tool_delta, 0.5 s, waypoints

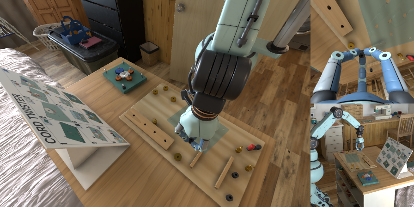R 107 409 186, 0 100 -1, 98 0 -20, 10, tips 0 -13 146, 11 6 146, -11 7 146. Base. Camera 1306, -1 78 63, 100 2 0

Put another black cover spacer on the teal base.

R663379497501501532490t500510495i487493493m513492492
